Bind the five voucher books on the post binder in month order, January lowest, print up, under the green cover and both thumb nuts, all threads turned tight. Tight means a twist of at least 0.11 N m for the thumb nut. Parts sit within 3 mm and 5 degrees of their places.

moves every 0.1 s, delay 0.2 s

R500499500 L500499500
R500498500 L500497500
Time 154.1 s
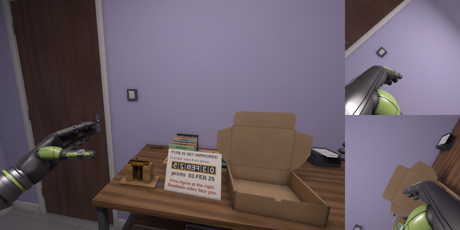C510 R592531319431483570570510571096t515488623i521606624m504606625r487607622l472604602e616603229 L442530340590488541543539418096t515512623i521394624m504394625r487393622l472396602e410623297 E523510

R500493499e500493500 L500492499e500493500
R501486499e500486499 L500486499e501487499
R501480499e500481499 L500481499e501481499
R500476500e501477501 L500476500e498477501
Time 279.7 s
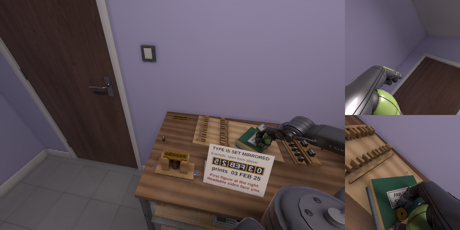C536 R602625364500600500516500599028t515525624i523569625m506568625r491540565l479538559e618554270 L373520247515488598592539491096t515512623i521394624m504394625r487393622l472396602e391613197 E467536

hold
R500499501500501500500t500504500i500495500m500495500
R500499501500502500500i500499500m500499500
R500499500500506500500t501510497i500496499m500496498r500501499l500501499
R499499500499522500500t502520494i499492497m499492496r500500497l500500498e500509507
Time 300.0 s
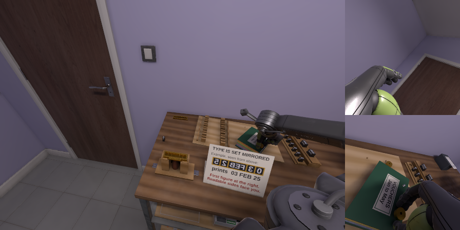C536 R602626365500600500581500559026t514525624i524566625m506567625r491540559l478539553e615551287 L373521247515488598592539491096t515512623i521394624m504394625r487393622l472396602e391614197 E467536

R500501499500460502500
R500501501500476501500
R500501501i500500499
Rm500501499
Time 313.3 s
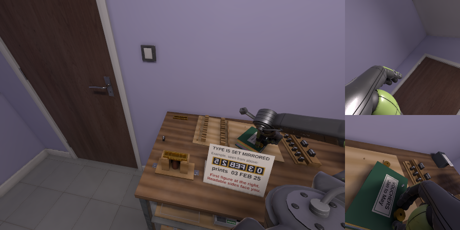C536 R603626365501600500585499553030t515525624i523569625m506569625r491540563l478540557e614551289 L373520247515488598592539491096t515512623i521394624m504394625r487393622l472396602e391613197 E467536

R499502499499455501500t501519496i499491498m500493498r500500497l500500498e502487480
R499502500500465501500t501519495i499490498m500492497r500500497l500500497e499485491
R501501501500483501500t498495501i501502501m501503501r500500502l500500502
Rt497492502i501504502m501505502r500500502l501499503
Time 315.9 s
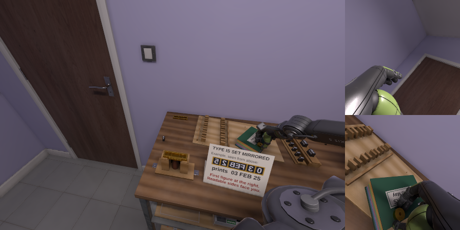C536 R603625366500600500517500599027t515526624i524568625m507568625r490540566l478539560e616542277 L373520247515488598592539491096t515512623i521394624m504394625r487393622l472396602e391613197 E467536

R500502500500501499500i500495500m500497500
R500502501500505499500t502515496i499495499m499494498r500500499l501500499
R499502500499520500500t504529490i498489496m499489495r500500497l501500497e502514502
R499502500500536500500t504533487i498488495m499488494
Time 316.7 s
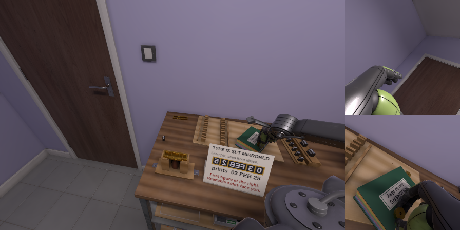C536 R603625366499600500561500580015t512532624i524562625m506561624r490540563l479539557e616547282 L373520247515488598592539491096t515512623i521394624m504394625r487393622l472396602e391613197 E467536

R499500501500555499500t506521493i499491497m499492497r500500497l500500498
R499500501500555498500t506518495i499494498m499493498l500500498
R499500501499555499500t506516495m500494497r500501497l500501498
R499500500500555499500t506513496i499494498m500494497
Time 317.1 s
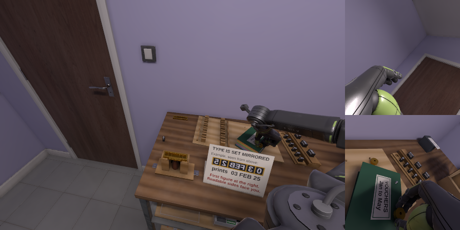C536 R602626365499600501600501509015t512531624i523562625m506561624r490540560l479539554e610554299 L373521247515488598592539491096t515512623i521394624m504394625r487393622l472396602e392614197 E467536

R499500500500540499500t503506499i499497499m500497499r500501500
Rt499499500i500499500m500499500r500499501l500499501
R500500500499489500500t499497500i500501500m500502500
R500500500500464500500t500495500i500503500m500504500
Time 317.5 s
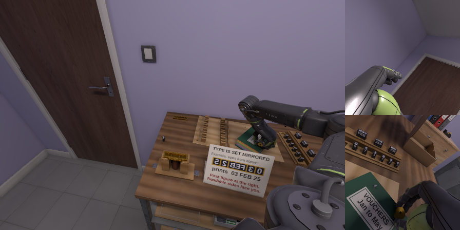C536 R602626365500600501580500440016t513531624i524563625m506562625r490541557l479540552e603559311 L373521247515488598592539491096t515512623i521394624m504394625r487393622l472396602e392614196 E467536

R500500500500450500500t499495500i500504500m500504500e519492472
R500500499499445500500m500503500
R500500499499444500500t498496500i500502500e520488461
R500501499500445501500
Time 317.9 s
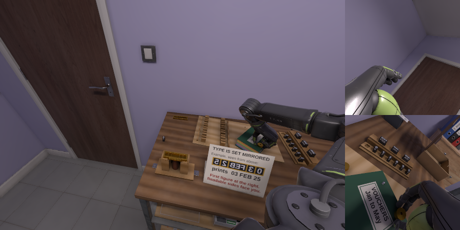C536 R602626366500600501598500479023t513528624i524566625m506566625r491539559l479539553e607556305 L373521247515488598592539491096t515512623i521394624m504394625r487393622l472396602e391614196 E467536

R499501499500445501500e515487457
R499501499499445500500
R499501499499448501500
R499502499499453501500t500501500i501500500
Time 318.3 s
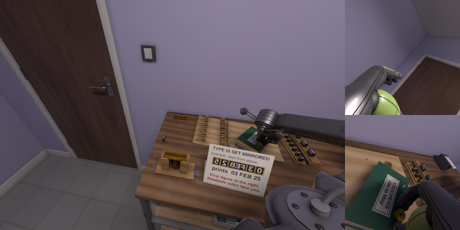C536 R603625366500600500582500558028t512525624i524568625m506567625r491539559l479539553e614551288 L373520247515488598592539491096t515512623i521394624m504394625r487393622l472396602e391613197 E467536

R499502499500459501500
R499502500500475501500e498485497
hold
hold
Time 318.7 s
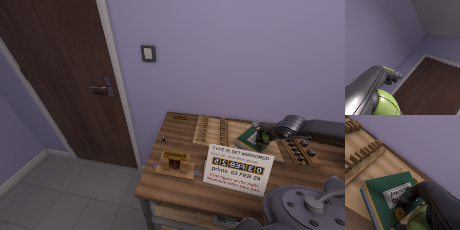C536 R603625366501600500524500597028t512525624i524568625m506567625r491539559l479539553e616543277 L373520247515488598592539491096t515512623i521394624m504394625r487393622l472396602e391613197 E467536

hold
Rt503504501i500497501m500496501r500501508l500500506
R498501500500501500500
Rt503504500i500496500m500495500
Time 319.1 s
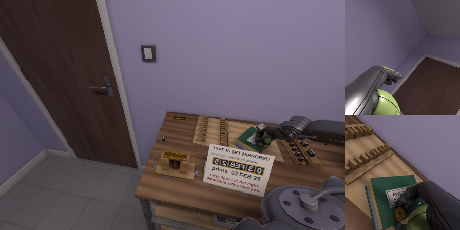C536 R603625366500600500517500599027t512525624i524567625m506567625r491539559l479539553e615541277 L373520247515488598592539491096t515512623i521394624m504394625r487393622l472396602e391614197 E467536

R498502499499504500500t502500500i500494500m500494500
R498503499499518500500i500494500m500494500
R498502500499533500500i499494500m500495500
R499502500499542500500i499493499m500500499
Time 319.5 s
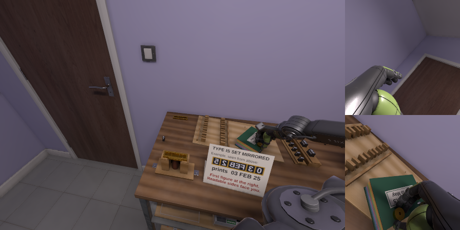C536 R603625366500600501523499597021t514527625i524564626m506561626r491540566l478539559e615542277 L373520247515488598592539491096t515512623i521394624m504394625r487393622l472396602e391614197 E467536

R500502499499548500500t501508498m500495497r500500499
R500502498499551499500t503525492i498490496m500488494r499500497l501500498
R500501498499552499500t504538484i497484493m499480490
R499501498499552499500t505540481i496483492m498477488r500500497l501500497
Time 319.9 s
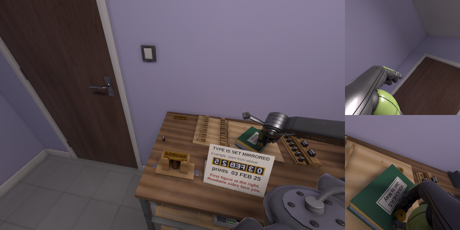C536 R602625366499600501577500564017t515528624i524558626m506561626r491540566l478539559e615547284 L373521247515488598592539491096t515512623i521394624m504394625r487393622l472396602e391613196 E467536

R499501498499552499500i496483492r500500497
R499500497500552499500m498476488l501500498
R498500497500552500500r500500497l500500498
R497500497499539500500t503521493i499491497m497487495r500500499l500500499
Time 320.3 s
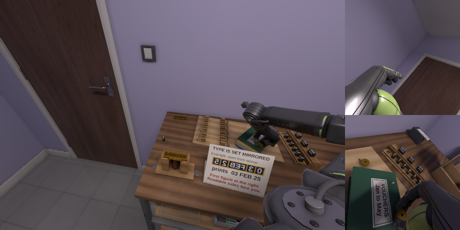C536 R603626366500600501600500492014t514530624i522557625m509561625r490540562l479539556e609554301 L373520247515488598592539491096t515512623i521394624m504394625r487393622l472396602e391613196 E467536

R497500497499518500500t501500500i501500500m500499500r500500501l500500501
R497500498500492500500t501498500i500503500m501502500
R498501498500468501500t501496500i500504500m501504500
R499501499499454501500t501494500i500508500m500507500r500500502l500500501e517490473
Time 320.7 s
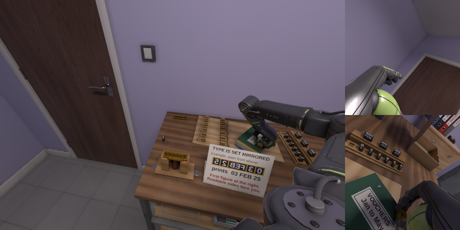C536 R602625365501600500588500452016t513529624i523558625m508563626r490540561l479539555e603558309 L373520247515488598592539491096t515512623i521394624m504394625r487393622l472396602e391613196 E467536

R499501499499450501500t500494500i500509500m499507500r500500502l500500502
R499501499500449501500t499494501i500509500r500500502e518488463
R500501499500449500500i501507500m498504500r500500502l500500502
R500501500500449500500r500500502l500500502
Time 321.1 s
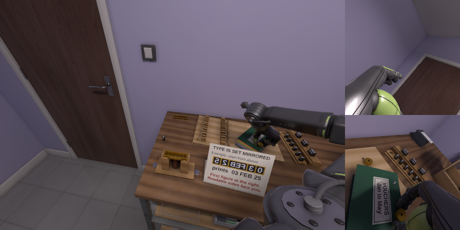C536 R602625366500600500598500517028t515524624i523567625m508569625r490540564l479539557e610553300 L373520247515488598592539491096t515512623i521394624m504394625r487393622l472396602e391613196 E467536

R500502499499449500500t500504499i501500500m499499499
R501502498499452501500t499512497i499494499m500494498r500500499l501500499
R501502497500456501500t500521494i499489498m500489497r500500497l501500497e503487477
R500502498500461501500t502529490i498484496m500486495
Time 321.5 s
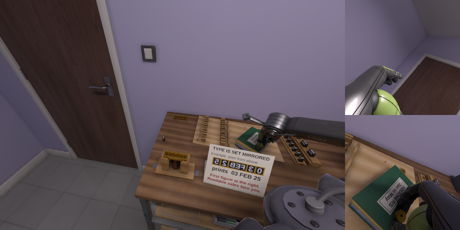C536 R603626366500600500559500581032t516524624i524572625m506570625r490540566l478539559e615547284 L373521247515488598592539491096t515512623i521394624m504394625r487393622l472396602e391614197 E467536

R502501500500476500500t501524492m500490497r500500497l501500497
Rt499517494i500495499m500494498r500500497
Rt497508498i500499501m500498500l500500498
R500500502500500500500t495500500i501504501m500502501r500500497l500500498
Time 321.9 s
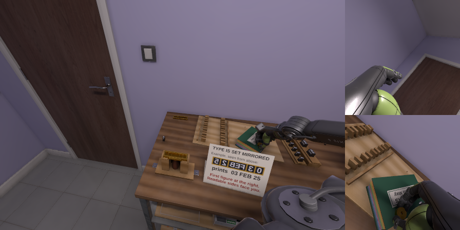C536 R603626366500600500517500599015t519533623i522563623m506563623r490540562l479539556e615541278 L373521247515488598592539491096t515512623i521394624m504394625r487393622l472396602e391614197 E467536

Rt496497501i501505501m500503501
R500497502t499500500i500501500m500501500r500501500l501500500
R501492501t501501499i500499499m500499499r500500502l500500501
R501489500t502500499i499499499m500500499
